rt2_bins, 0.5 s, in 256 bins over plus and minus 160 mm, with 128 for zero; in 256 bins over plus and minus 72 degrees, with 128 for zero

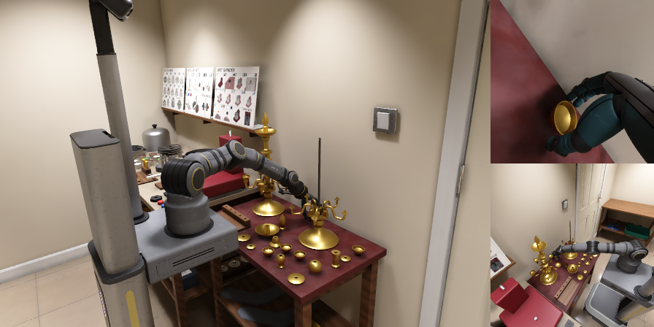R 669 97 29, 0 -21 -98, 100 1 0, 55, tips 13 5 104, 20 73 105, 6 73 105. Base. Camera -271 -860 704, 51 80 -31, 83 -55 -6

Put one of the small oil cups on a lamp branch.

0 128 128 128 128 128 128 123 128 134 128 128 122 128 128 122 128 128 128 128
